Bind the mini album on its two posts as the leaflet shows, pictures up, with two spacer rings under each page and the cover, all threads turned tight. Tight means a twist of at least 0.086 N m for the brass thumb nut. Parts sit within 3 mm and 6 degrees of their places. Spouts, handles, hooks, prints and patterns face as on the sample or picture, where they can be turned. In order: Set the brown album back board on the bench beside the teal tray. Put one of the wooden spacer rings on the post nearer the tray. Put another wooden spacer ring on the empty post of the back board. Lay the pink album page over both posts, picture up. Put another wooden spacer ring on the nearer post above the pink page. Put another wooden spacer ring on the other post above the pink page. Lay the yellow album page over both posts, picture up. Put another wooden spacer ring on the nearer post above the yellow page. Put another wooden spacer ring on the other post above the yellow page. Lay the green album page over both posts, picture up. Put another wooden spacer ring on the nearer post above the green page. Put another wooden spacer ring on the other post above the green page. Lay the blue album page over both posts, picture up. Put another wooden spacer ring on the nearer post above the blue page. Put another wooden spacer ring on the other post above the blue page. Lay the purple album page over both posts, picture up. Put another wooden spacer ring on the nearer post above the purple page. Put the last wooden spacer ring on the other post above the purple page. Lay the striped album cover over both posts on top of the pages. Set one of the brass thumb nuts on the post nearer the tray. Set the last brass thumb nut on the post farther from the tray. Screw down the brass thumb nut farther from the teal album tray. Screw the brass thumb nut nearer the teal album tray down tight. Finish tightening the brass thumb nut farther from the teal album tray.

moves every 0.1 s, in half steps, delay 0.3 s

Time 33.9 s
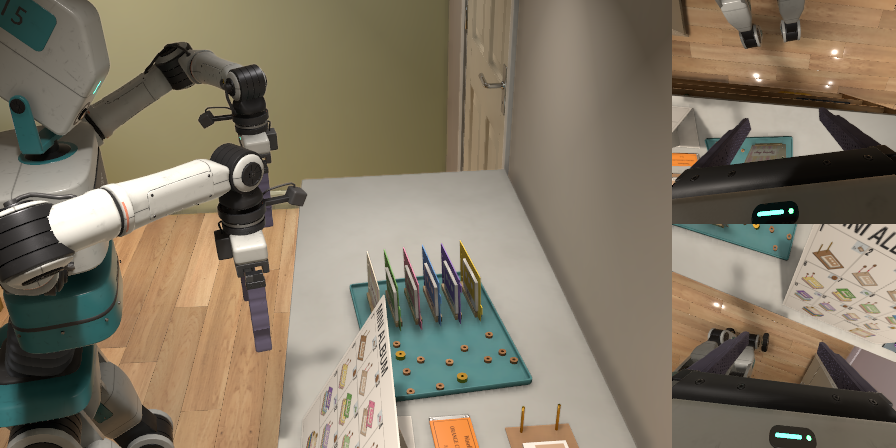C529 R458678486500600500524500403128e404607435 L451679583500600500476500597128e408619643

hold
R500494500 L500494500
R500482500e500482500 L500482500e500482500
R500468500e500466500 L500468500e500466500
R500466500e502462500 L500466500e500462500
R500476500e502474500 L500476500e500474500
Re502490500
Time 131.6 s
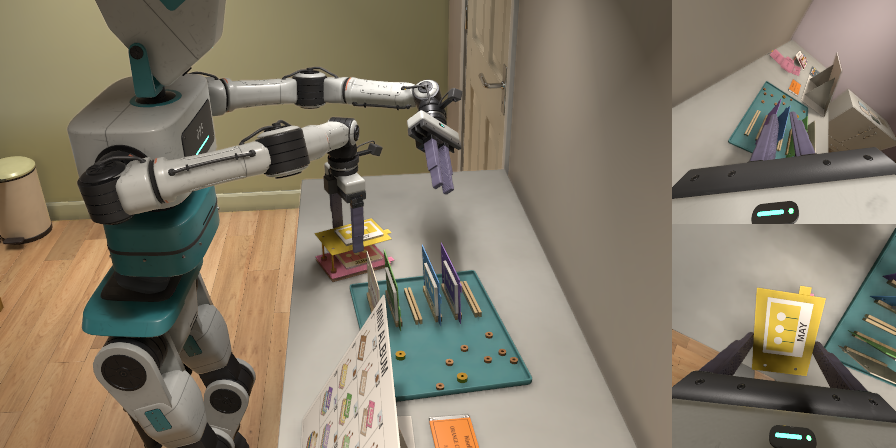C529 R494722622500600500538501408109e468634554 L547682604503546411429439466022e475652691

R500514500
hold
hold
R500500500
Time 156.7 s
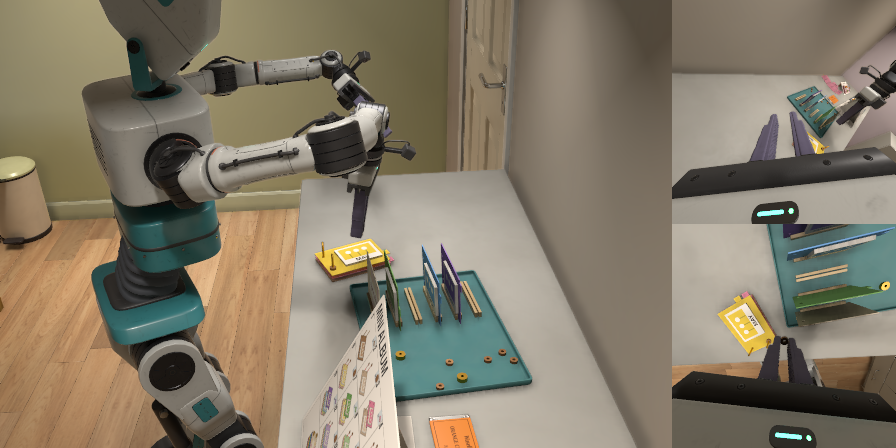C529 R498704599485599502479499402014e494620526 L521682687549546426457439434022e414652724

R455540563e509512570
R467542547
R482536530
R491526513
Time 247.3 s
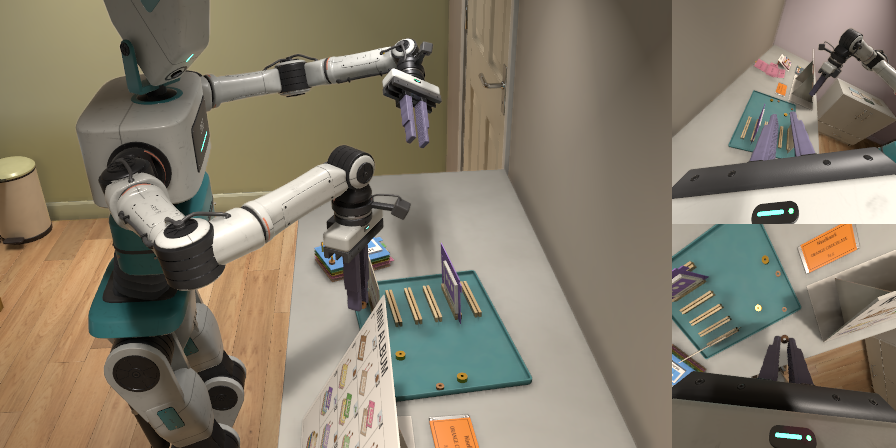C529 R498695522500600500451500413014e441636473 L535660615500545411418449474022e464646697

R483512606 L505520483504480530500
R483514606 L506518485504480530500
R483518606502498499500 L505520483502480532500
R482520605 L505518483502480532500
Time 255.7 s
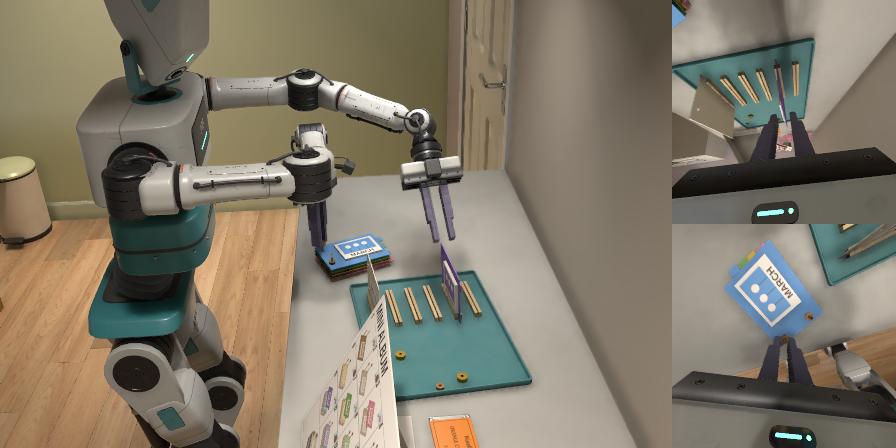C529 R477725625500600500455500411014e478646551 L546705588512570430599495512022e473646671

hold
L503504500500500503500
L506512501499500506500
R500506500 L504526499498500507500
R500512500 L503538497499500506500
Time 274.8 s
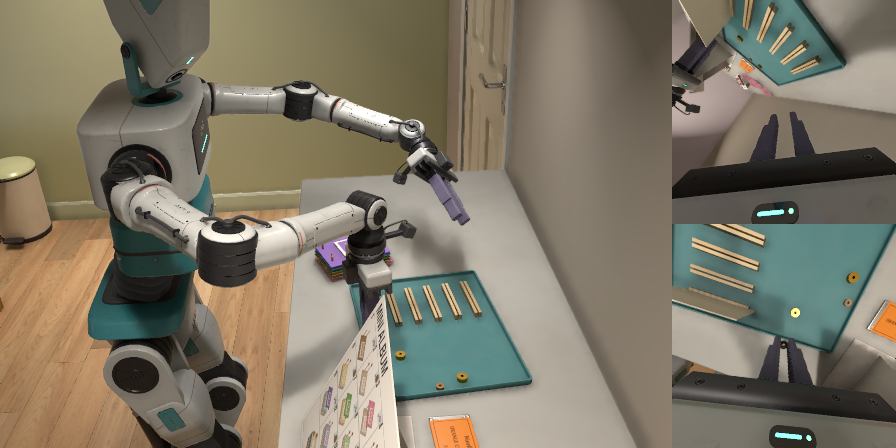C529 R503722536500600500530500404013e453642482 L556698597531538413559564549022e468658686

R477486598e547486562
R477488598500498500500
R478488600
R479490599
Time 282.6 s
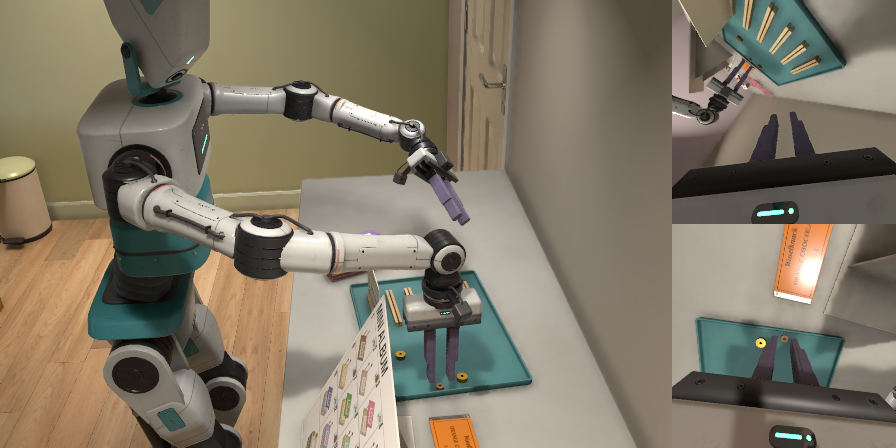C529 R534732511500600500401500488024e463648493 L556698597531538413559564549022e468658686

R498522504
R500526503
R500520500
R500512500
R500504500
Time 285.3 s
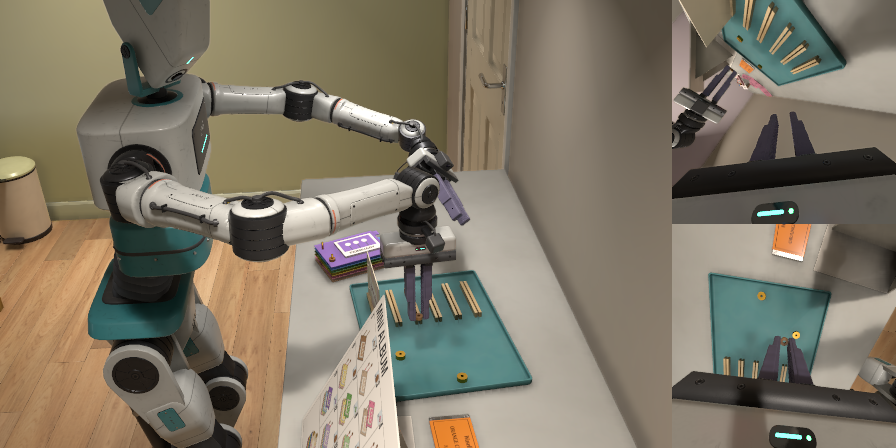C529 R525711535501600499401500488014e463638493 L556698597531538413559564549022e468658686

R456482595
R456486595
R456492595
R454496596
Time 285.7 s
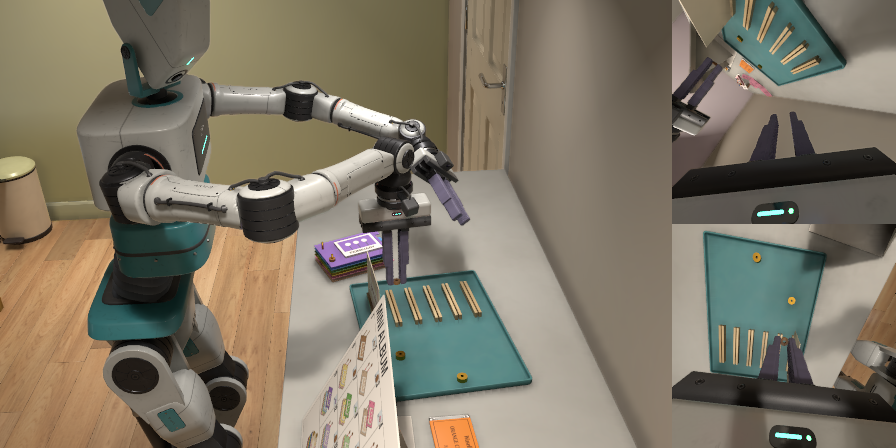C529 R516705555500600499401500487014e467634499 L556698597531538413559564549022e468658686

R453500594
R452504593
R450508591501498502500e519494562
R450514591
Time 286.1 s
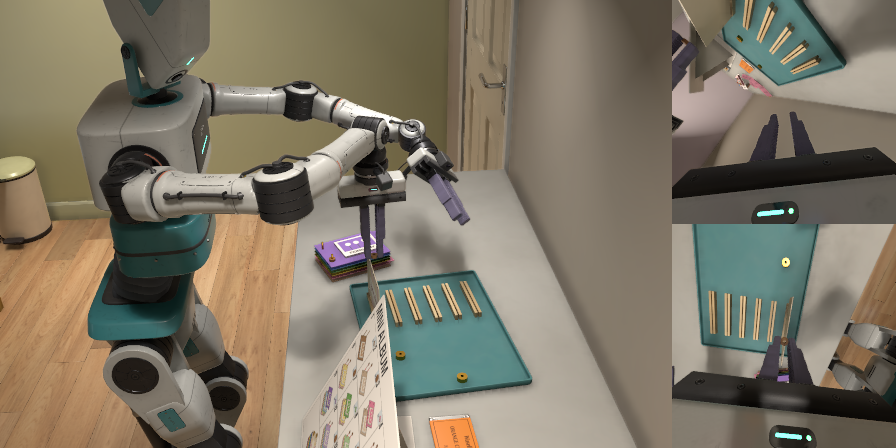C529 R506703576500600499401500487014e472632510 L556698597531538413559564549022e468658686

R449520590
R451526589502500499500
R451532586
R451538580
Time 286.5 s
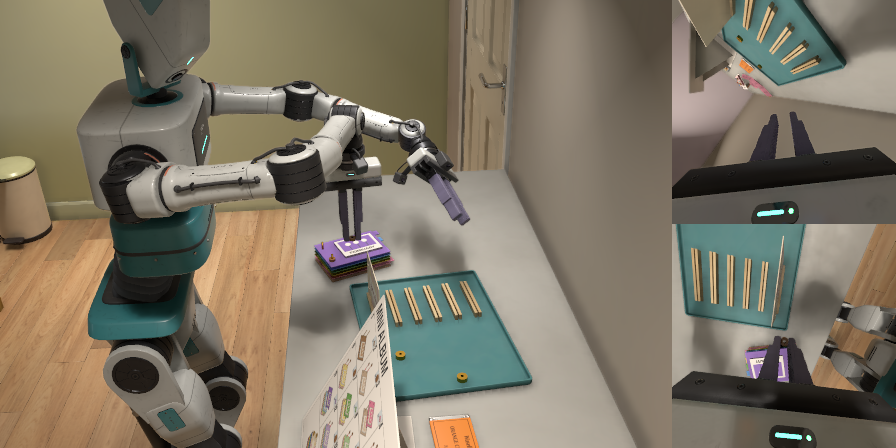C529 R495705596500600499401499486014e477631524 L556698597531538413559564549022e468658686

R459540567
R467540552
R481534533
R490526516500498500500
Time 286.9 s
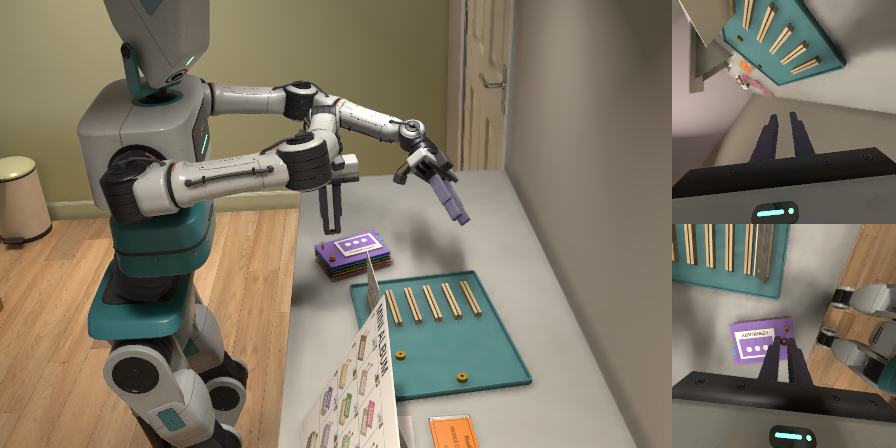C529 R484712615500600499401500486014e479634541 L556698597531538413559564549022e468658686

R497512505
R498504501
hold
hold
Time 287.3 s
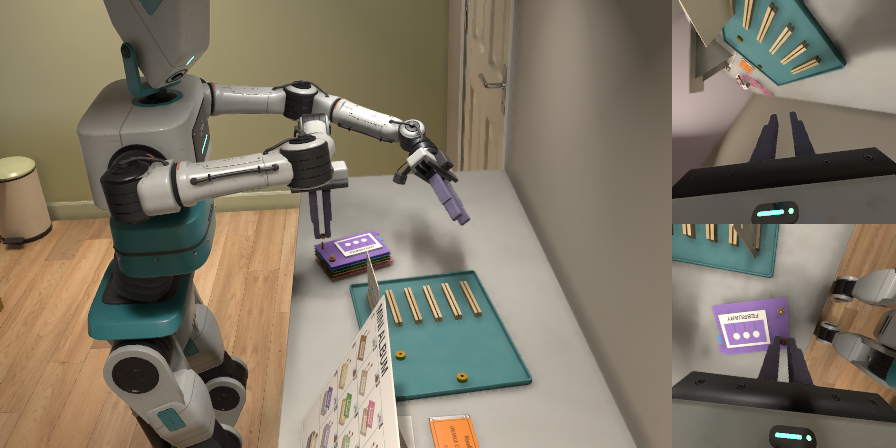C529 R479719623500600499401500486014e479639550 L556698597531538413559564549022e468658686

hold
R500502503
R501504507
R499506508
R498508507
R500510503
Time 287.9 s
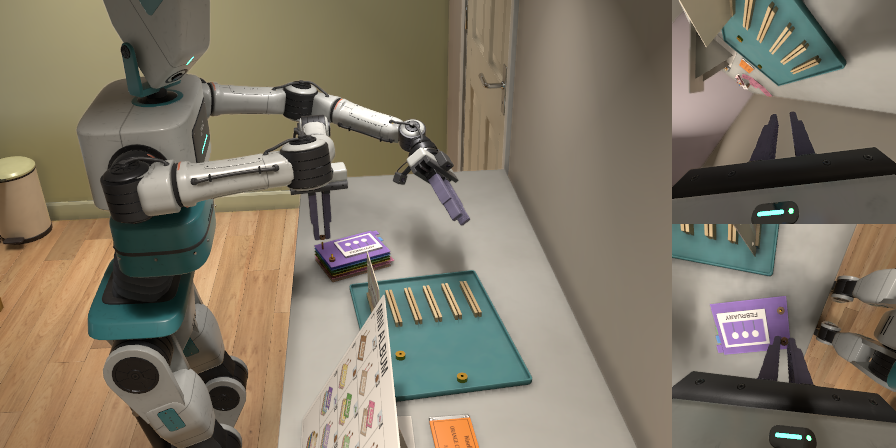C529 R479720624500600500401500485014e479639550 L556698597531538413559564549022e468658686

R501510502
R500510500
R500512500
R500512500
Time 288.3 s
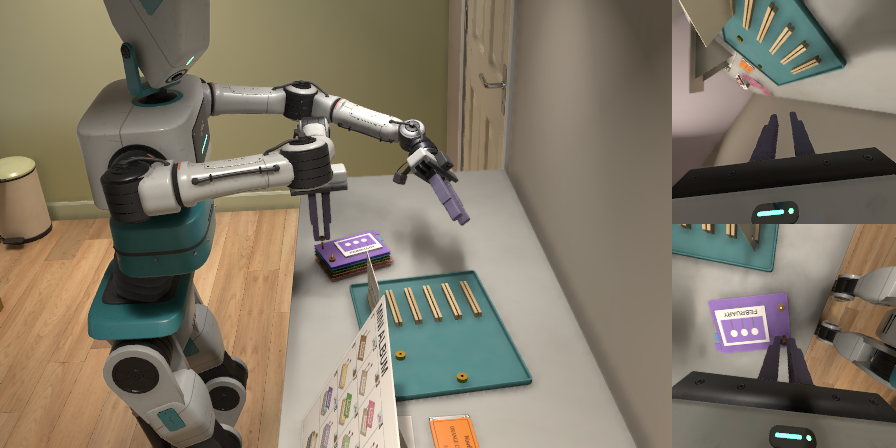C529 R479722625500600499401500485014e478640552 L556698597531538413559564549022e468658686

R500510500
R500506500
hold
hold
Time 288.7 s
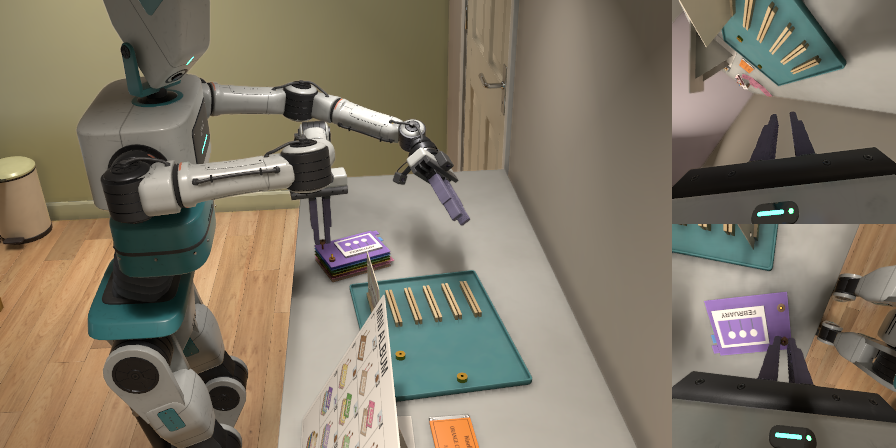C529 R479724625500600499401500485014e478641552 L556698597531538413559564549022e468658686

R500506500
R500510500 L499500498
R500512500 L488498492502502499500
R500516500501500502510 L476498483506504498500
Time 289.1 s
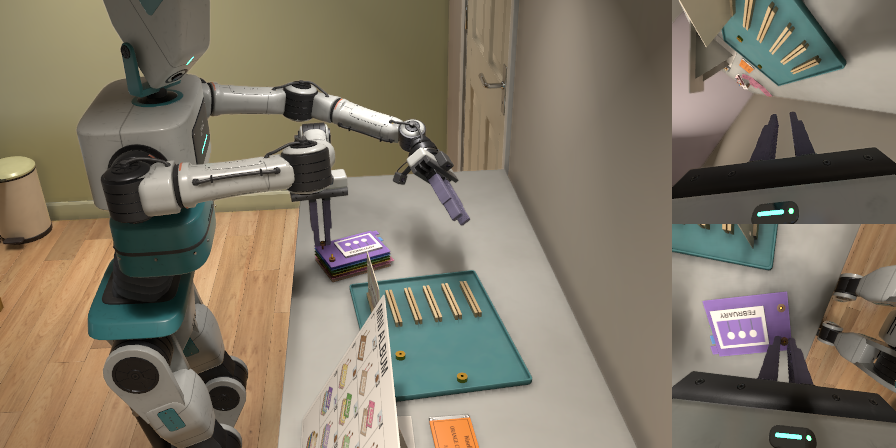C529 R479725625500600499401500485014e478642552 L556698597531538413559564549022e468658686

R500518500 L468496469513506494500
R500514500 L461496457520510489500
R500502500500500500500 L456498455526514487500
R500482500502500499540 L455500460528516487500
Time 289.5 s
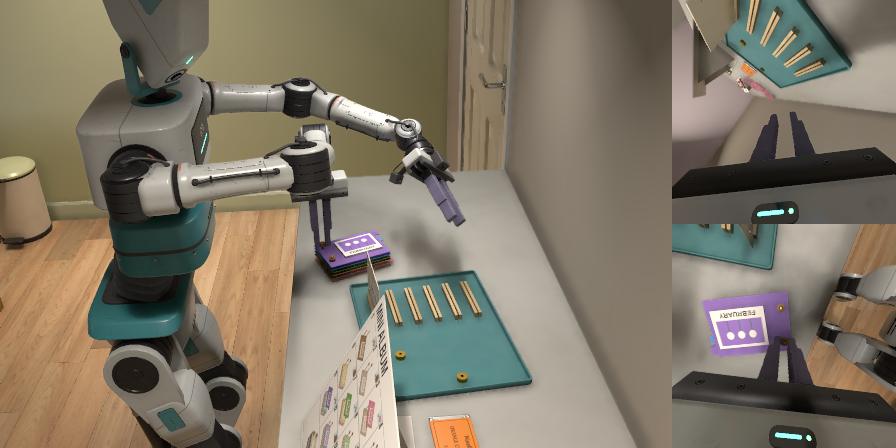C529 R479725625500600500401500485014e478642552 L552697594530540414561562550022e468657688

R493446498503496495540 L451496462530518486500
R485426494504490489540 L451498468530518486500
R477426490506482482540 L453502474528520487500
R470432488508478478540 L454502481527520489500
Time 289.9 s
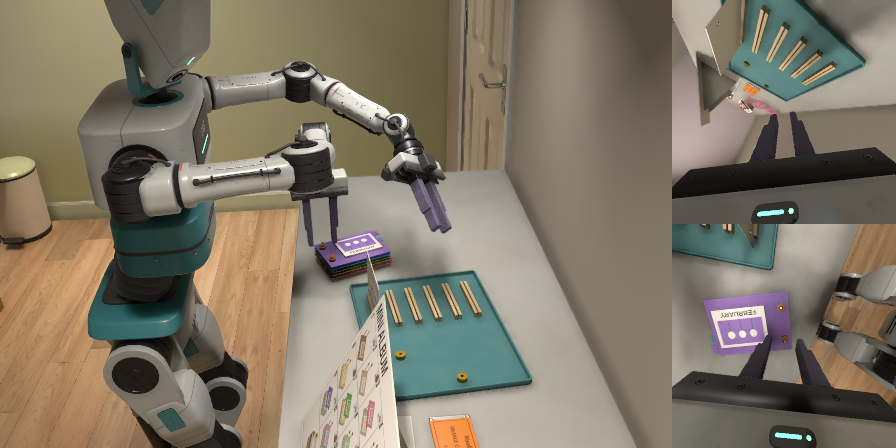C529 R479723625500600500401500485055e478642551 L543697585526554420572545553022e469646687

R463436486510476477524 L453502484528522490500
R461440483507476477500e490444478 L453502489528522490500
R461446483505478478500e487446484 L451504493527522491500
R462452484503484482500 L449506497525524493500
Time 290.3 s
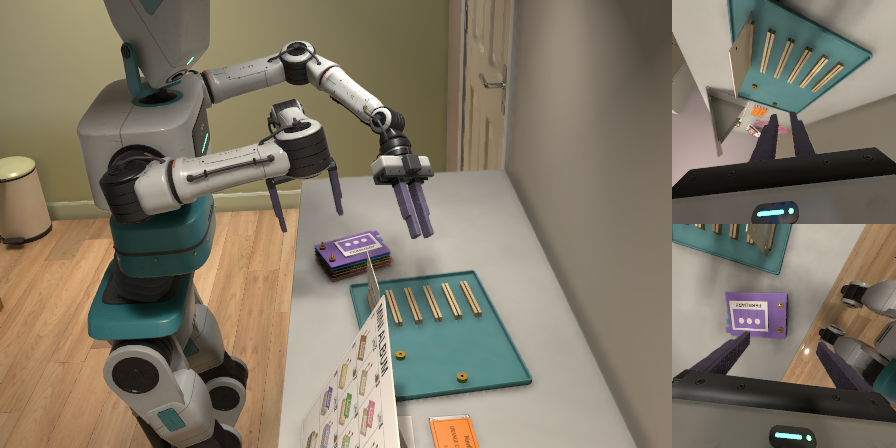C529 R473707623514599507405516472128e478631546 L532697579521568430583526550022e470632682

R470464488502490490500 L450508502525526493500
R480478491500496497500 L448508506526526494500
R489490496 L448510511525526496500
L449512516523524497500
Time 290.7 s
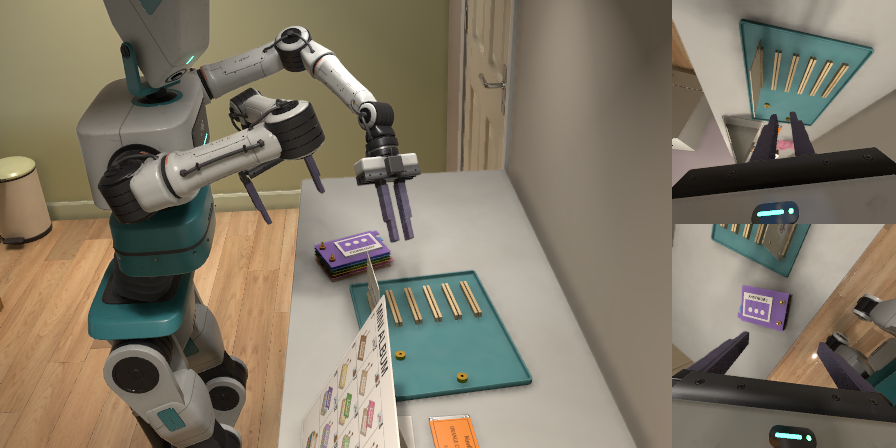C529 R465695619528595515414532460128e476619542 L521698578514580441592511538022e469622676

L455516521520522497500
L461520519516520497500
L472520513512514498500
L483520508507508499500
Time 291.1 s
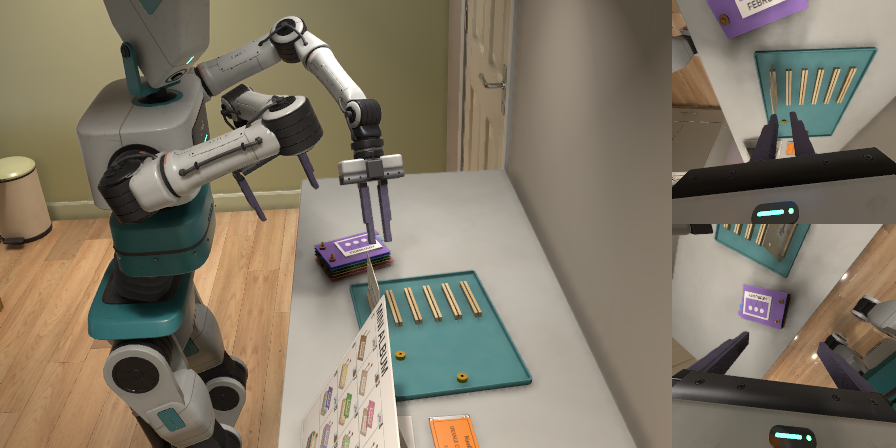C529 R463693619529595515415532459128e475617541 L510700581508589455598502521022e468616672

hold
L498504501
hold
hold
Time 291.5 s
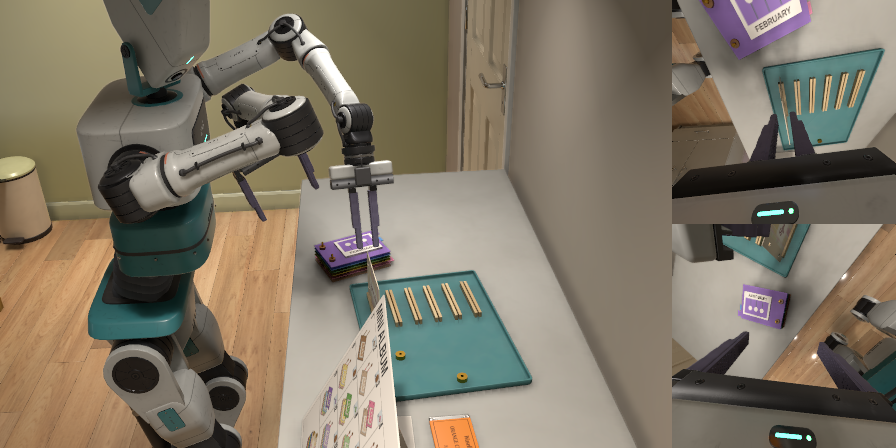C529 R463693618528595515415532459128e475617541 L505705584505592461599500512022e467614671

L501514502
L503530500
L502542499
L500544500
L500540500
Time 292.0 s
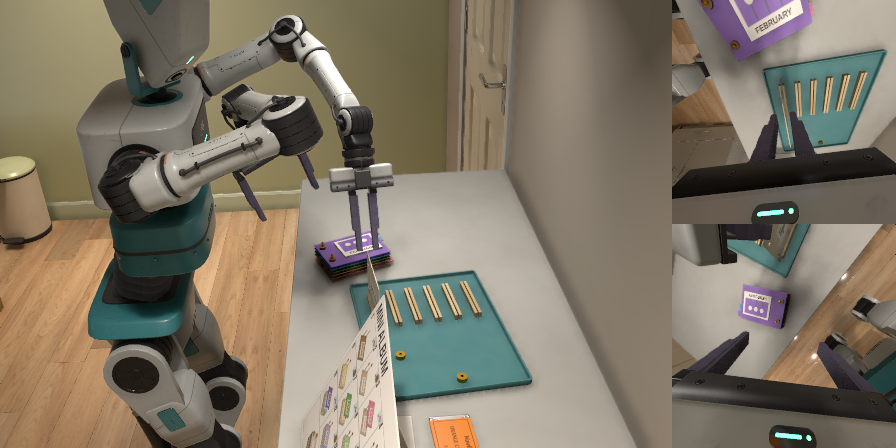C529 R463693618528595515415532459128e475617541 L505707584505592461599500512022e468615671

L500528500
L500516500
hold
hold
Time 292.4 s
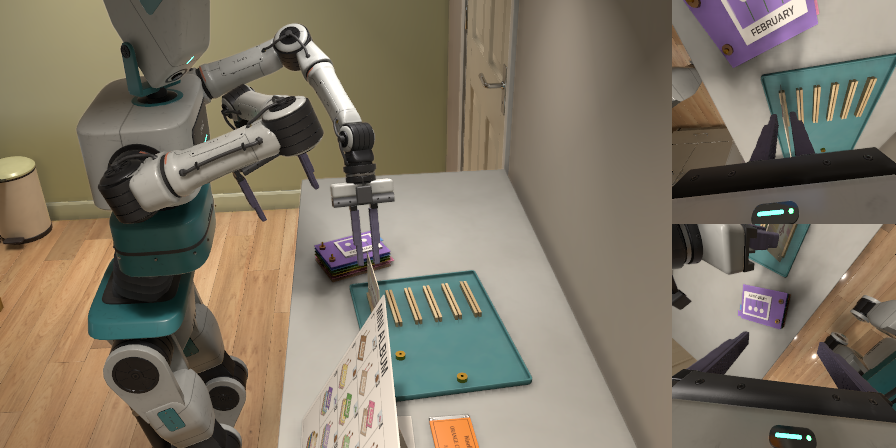C529 R463693619528595515415532459128e475617541 L505716584505592461599500512022e470619669

L500498500500500500478
hold
hold
hold
hold
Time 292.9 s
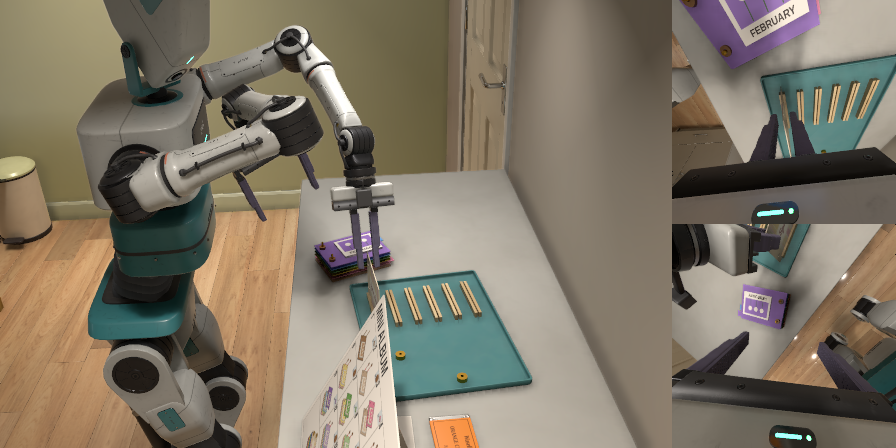C529 R463693619528595515415532459128e475617541 L505717584505592461599500512022e470620669

hold
L500498500
L500486500
L500468500
L500446500
L500426500
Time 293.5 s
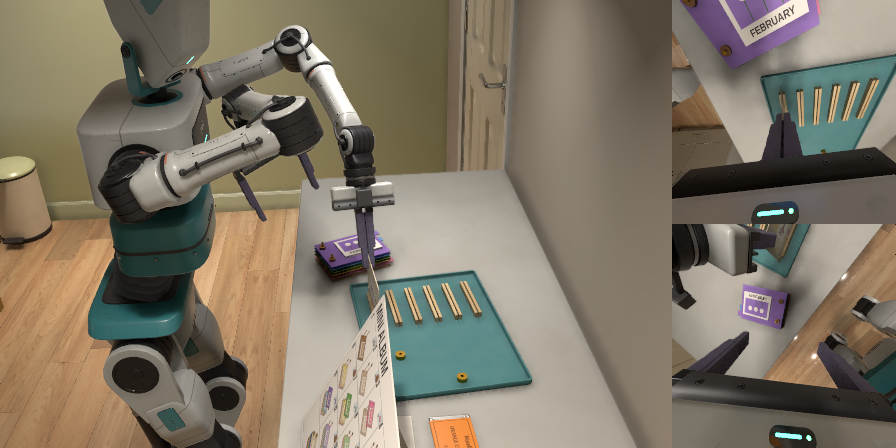C529 R463693619528595515415532459128e475617541 L505717584505592461599500512001e470620669

L500410500e484466515
L500406500
L500416500
L500430500498500501500
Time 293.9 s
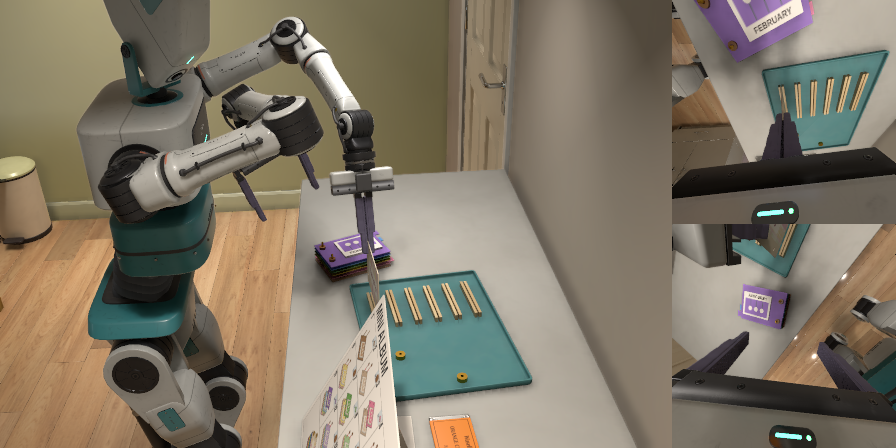C529 R463693619528595515415532459128e475617541 L505705584505592461599500512001e468614671

L504446505492494506500
L510456510483488511500
L514466514478486515500
L513468516475484517500
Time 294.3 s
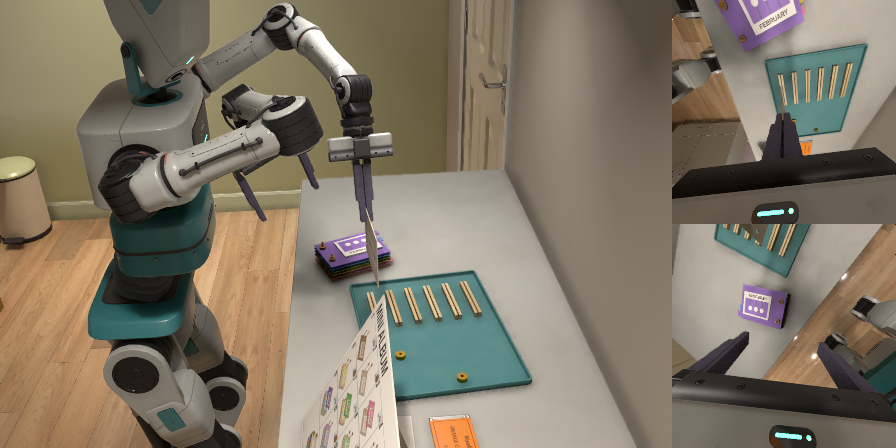C529 R463693618528595515415532459128e475617541 L505687584505592461599500512001e464608673

L511470517475482517500
L510472515474482518500
L508476517475484520500
L508478519475486520500
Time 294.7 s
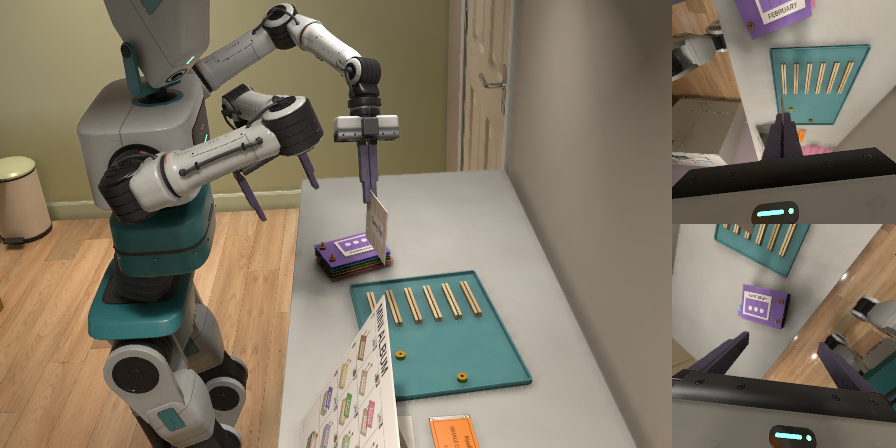C529 R463693619528595515415532459128e475617541 L508678587500585448597513521001e463611682

L508478519476486522500
R500498500 L505476519475486523500
R503486497499498498500 L503478520476488524500
R508472491500496497500 L503482520476490524500
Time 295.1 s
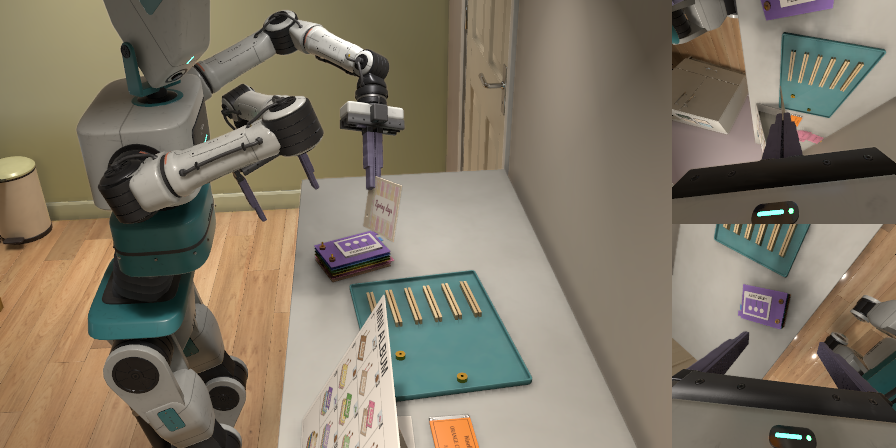C529 R463693618528595515415532459128e475617541 L509673591496574432590531529001e462617692

R518456478498494494500 L501482520476490524500
R531442465497490490500 L501482520477490526500
R545434456497486487500 L499486521479492525500
R555434448495482484500 L498490522479494525500
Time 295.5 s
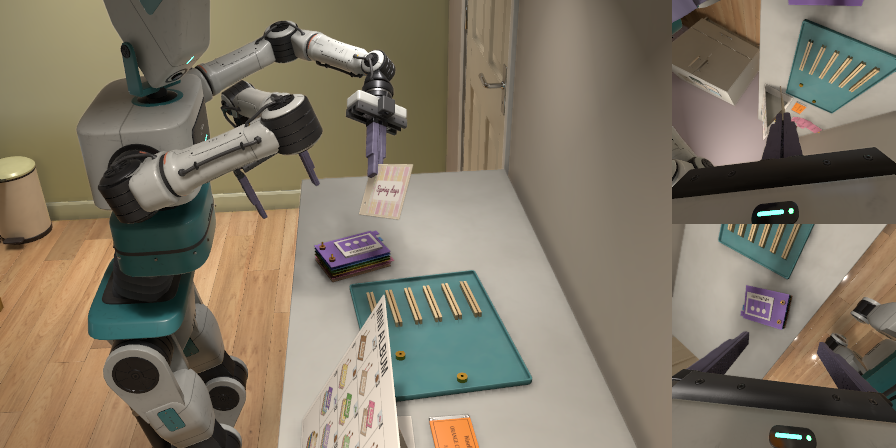C529 R463690618529594515416533457128e474616540 L511668595491559419580553530001e461625700

R561438445493482482500 L498494520480494523500
R565440447493482482500 L497498515485496520500
R571442448492482481500 L496506511490498513500
R576444451491480479500 L498510507493498508500
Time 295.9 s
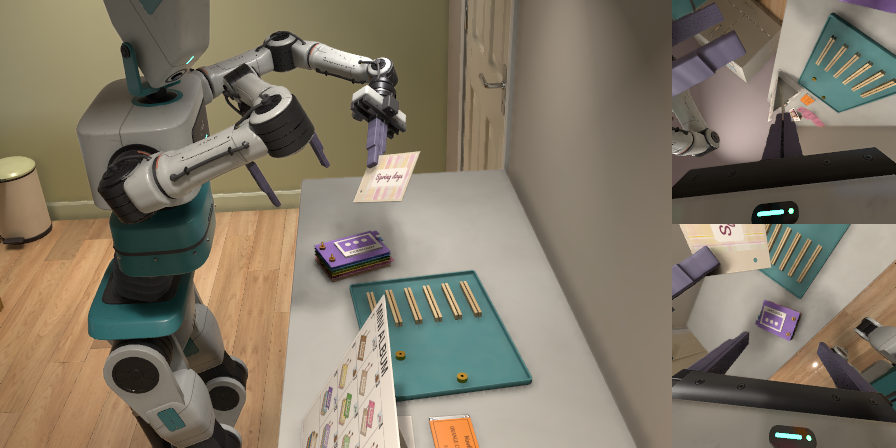C529 R473677608537592516424539448128e471611526 L510665600487542410566571524001e459632705

R580452456491480479500
R583460459492482481500e478506454 L500502500
R576474467492486483500
R566486477493490485500
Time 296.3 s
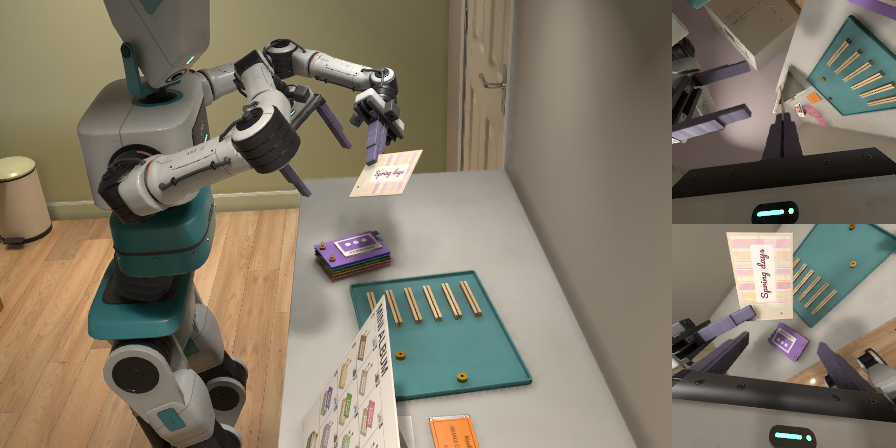C529 R488664597547587518439546436128e466611511 L510666603485533407557580519001e458637708

R547502491495494491500
R527512499
R511510501
hold
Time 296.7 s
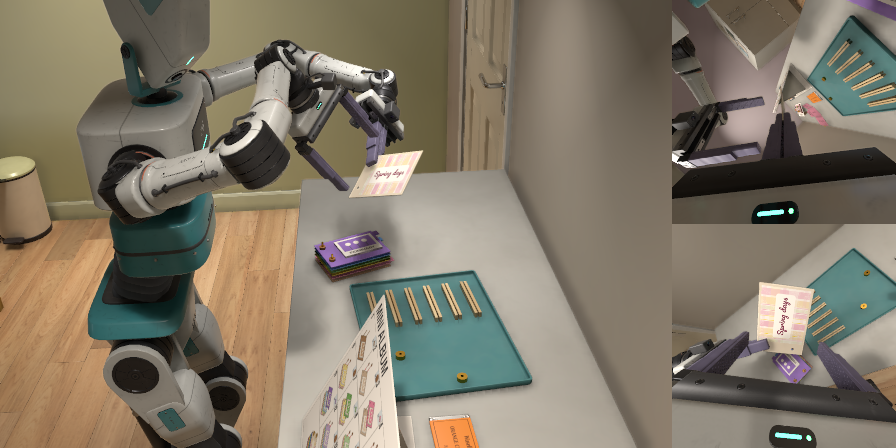C529 R505657590555581519453549427128e463613503 L510666603485532406557580519001e458638708

R498500501
hold
R501502502
R510510502502498499500
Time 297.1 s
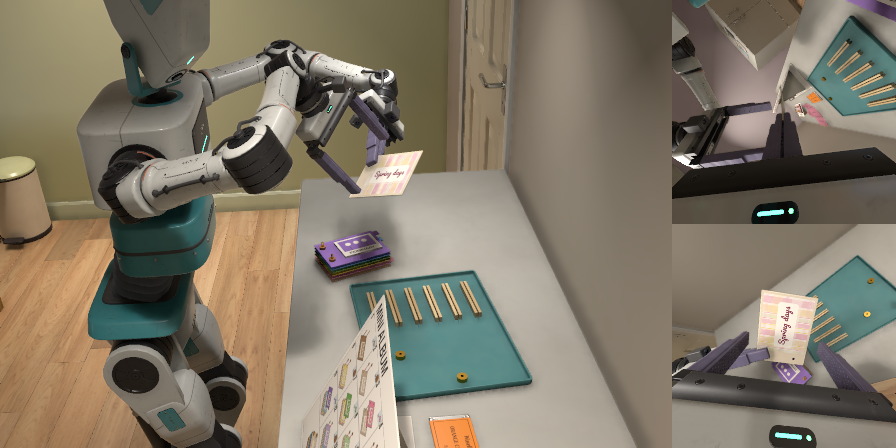C529 R508659590556581519454549426128e464615503 L510666603485532407557580519001e458638708

R517520505
R519526505
R519528508
R518524506
R514518504
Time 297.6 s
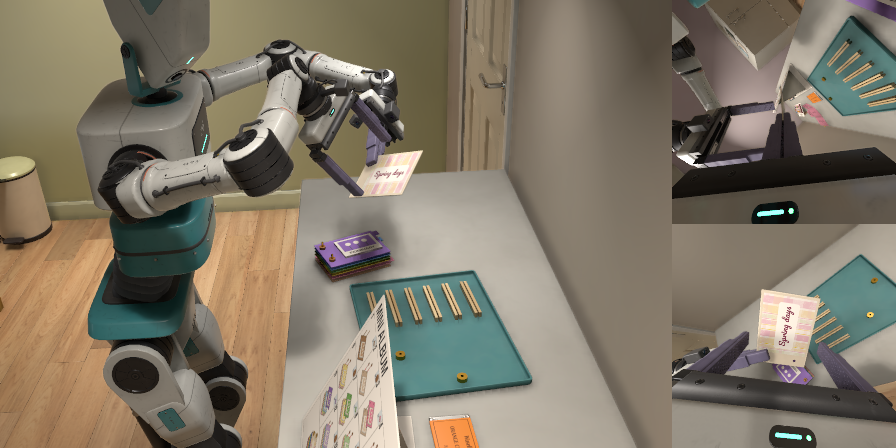C529 R510661590557580520455550426128e464616503 L510666603485532407557580519001e458638708

R507510502
hold
hold
R500500500500500500478
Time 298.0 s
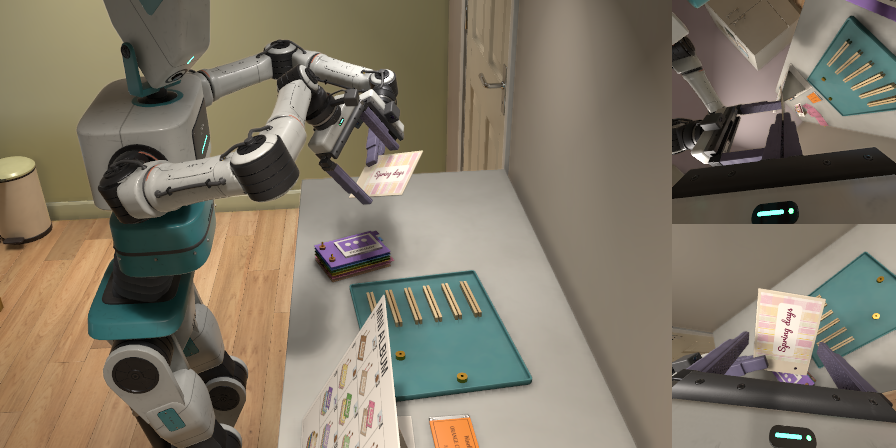C529 R514667591557580520455550426128e466619504 L510666603485532407557580519001e458638708

hold
hold
hold
hold
hold
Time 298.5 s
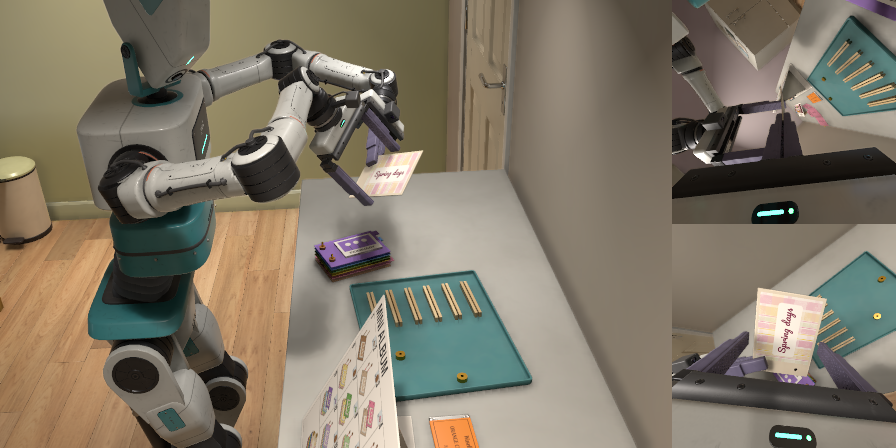C529 R514667592557580520455550426126e466619504 L510666603485532407557580519001e458638708

hold
hold
L500500500500500500521
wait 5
L501498507
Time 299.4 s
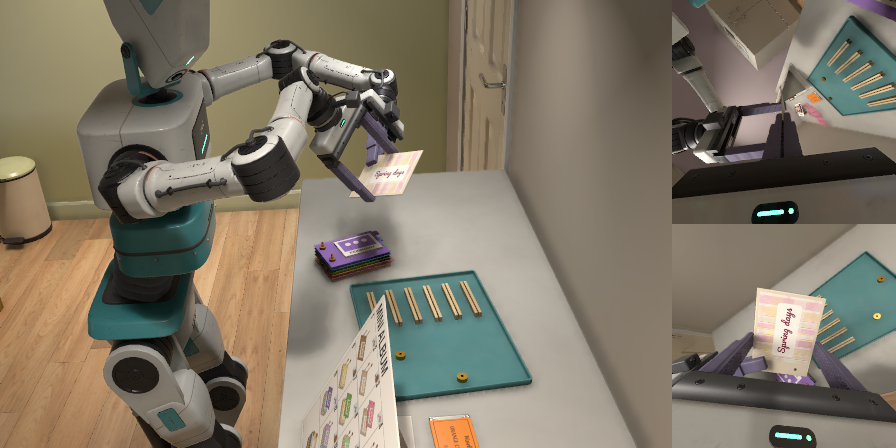C529 R514667592557580519455550426109e466619504 L510666603486532407557580519009e458638708

L502494519
R498504507 L506486539
R492510519497498503500 L509480559
R488518530491492505500 L512476572
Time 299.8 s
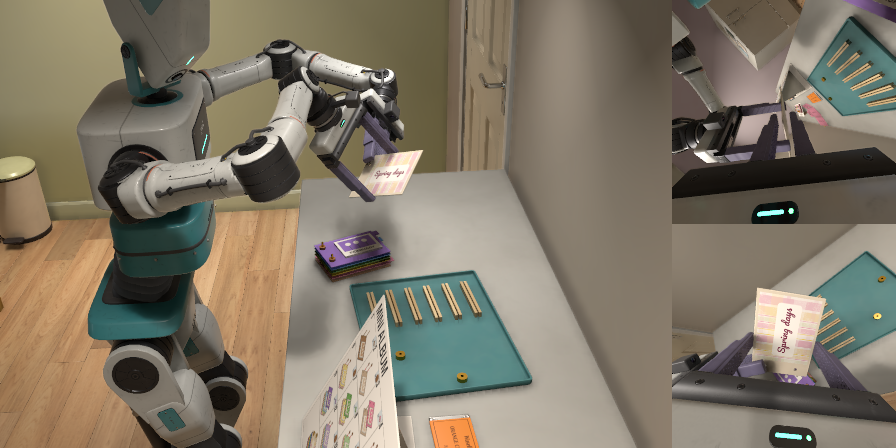C529 R514667592557580520455550426109e466619504 L510666604485532407557580519022e457638708

R484530538485484507500 L512474575
R481540541482478509500 L515466570
R480544539482476512500 L519456565
R480546536482474512500 L522444559
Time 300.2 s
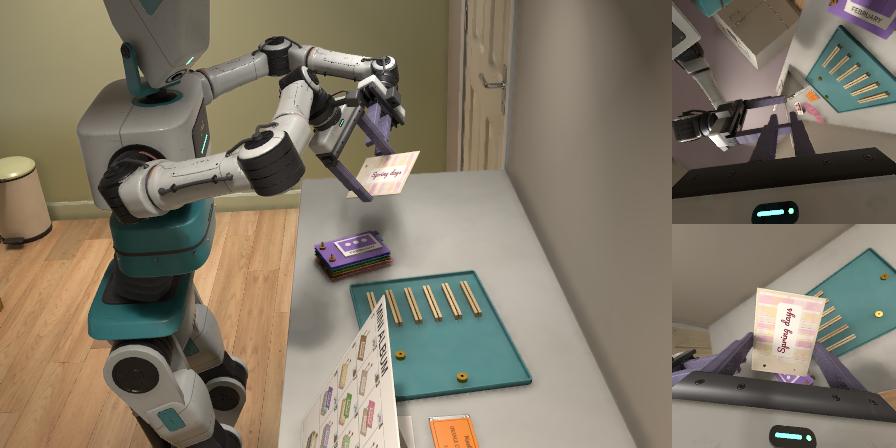C529 R512670596554582518457545422109e468619508 L512661617486532406557580519022e454637712

R484546534482472512500 L525436557
R484546531482472512500 L523440548
R485546530483472514500 L517454540
R485546530484472515500 L511476530
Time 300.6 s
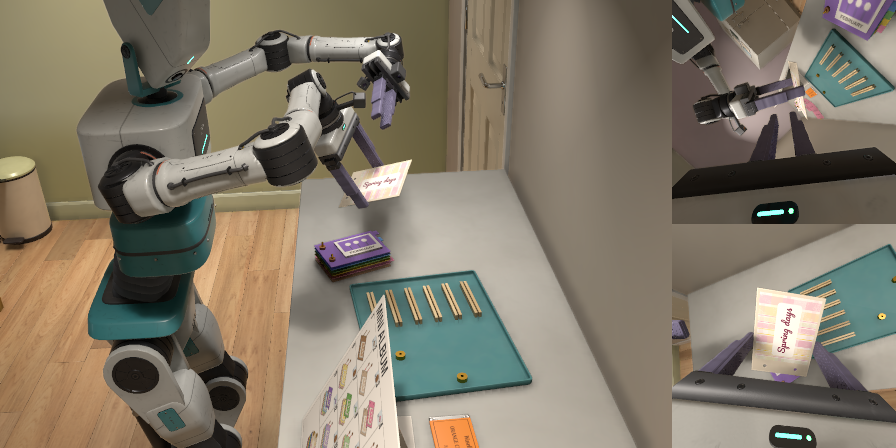C529 R508680605543589515470529409109e473620519 L516650632486532406557580519022e453634713

R484546528486472514500 L507500518
R484546528486470514500 L503512507
R486548527486470514500
R486550524488470514500
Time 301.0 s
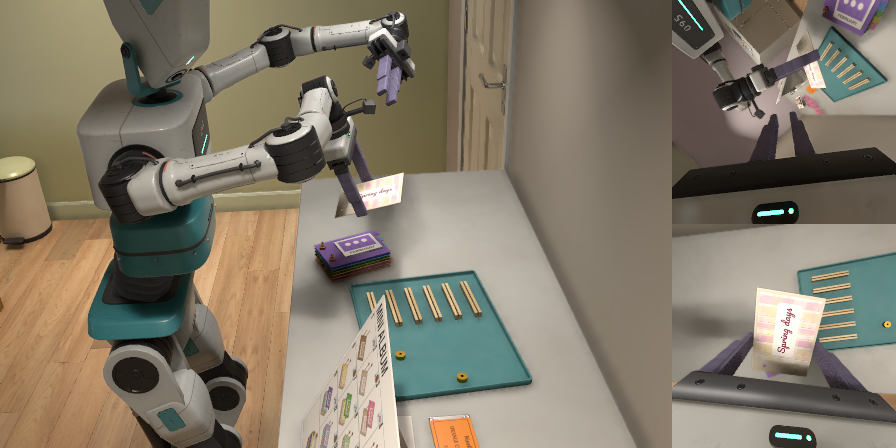C529 R505690612530595510489514402109e476624529 L520642640486532407557580519022e455630709

R486550524490470516500 L500500500
R486552524490470516500
R486554524491470515500
R486554521493472513500
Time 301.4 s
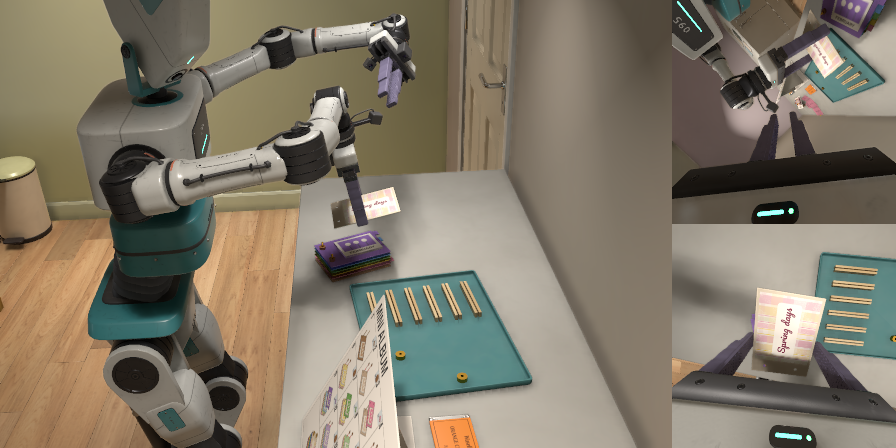C529 R501701617517598506511504401109e478630538 L520644640485532407557580519022e456631709

R489552519494476512500
R493546513495484509500
R496536508498490507500
R498522504
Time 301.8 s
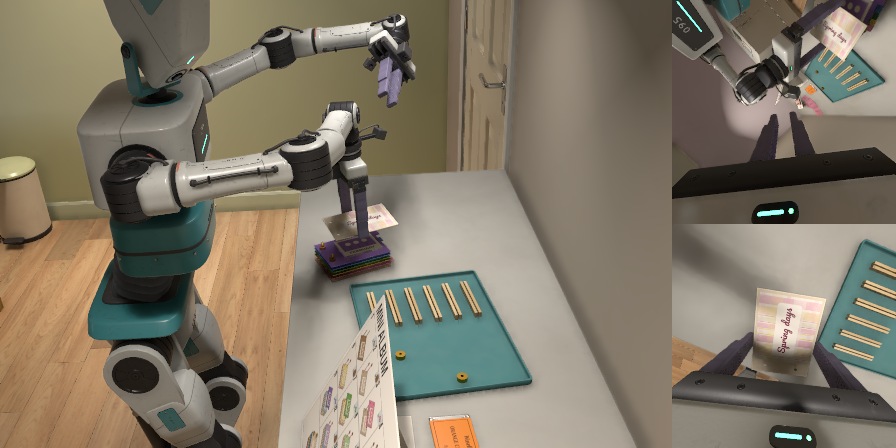C529 R498713622504600501532500405109e479638547 L520644640486532407557580519022e456631709

hold
hold
hold
hold
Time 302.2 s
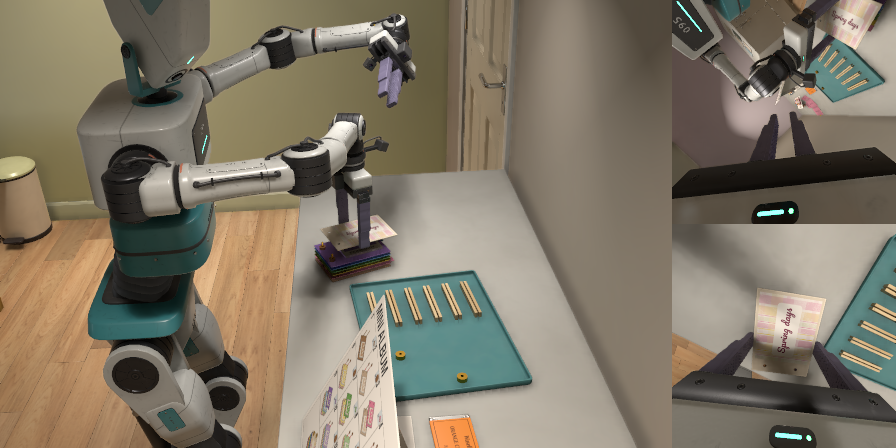C529 R498720624500600500538500408109e478643552 L520644640486532407557580519022e455631709

hold
R488504494
R476510489500498500500
R480516491
R489518496
R496518498
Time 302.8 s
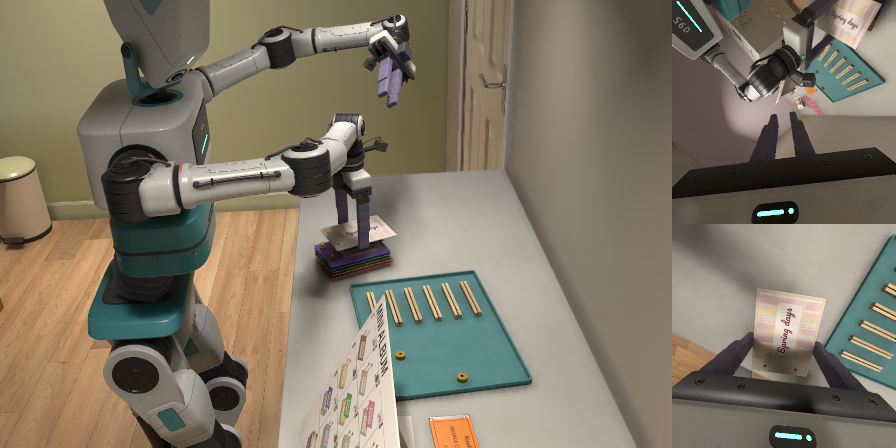C529 R497720623500600500538500408109e479643551 L520644640486532406557580519022e456631709

R499516498
R499514498
R500512500
R500508500
